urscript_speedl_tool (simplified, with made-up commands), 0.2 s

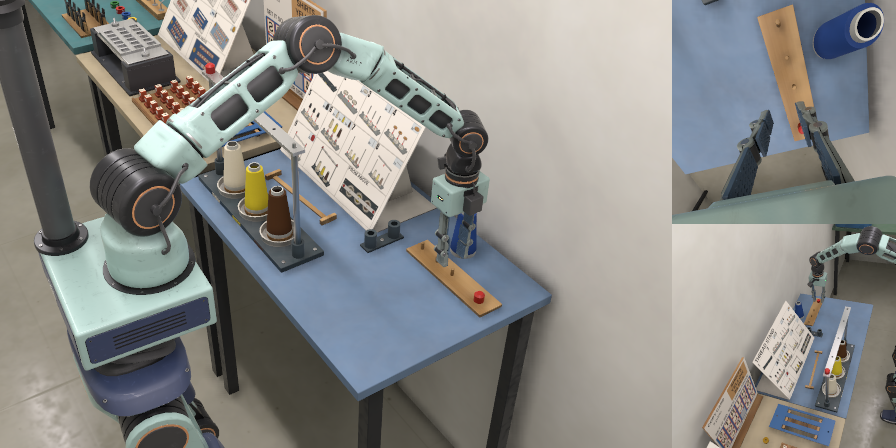R 238 1051 1255, 0 100 0, 85 0 53, 38. Base. Camera 1151, 0 62 79, 100 0 0

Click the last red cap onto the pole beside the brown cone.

speedl(in_tool([-0.190, 0.066, 0.087, 0.00, 0.00, 0.00]), a=5)
rq_move(184)
set_base([0.000, 0.000, 0.00])
